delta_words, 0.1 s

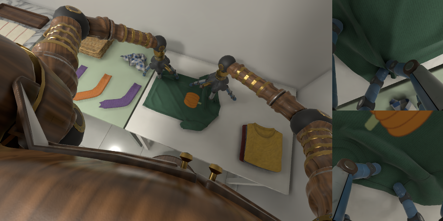R 301 891 523, 1 100 0, 37 0 93, 44, tips 0 -32 179, 146 0 158, 0 32 179, -144 0 159. L -39 896 664, 0 100 0, -10 0 -100, 0, tips 0 9 179, 116 0 177, 0 -10 179, -116 0 177. Base. Camera 916, 0 91 41, 100 0 0

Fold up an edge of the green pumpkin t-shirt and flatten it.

R down 2 open 1i500500500m500500500r498500498 L down 2 tipaway 0t500475482m500535473r500500500 B500500500
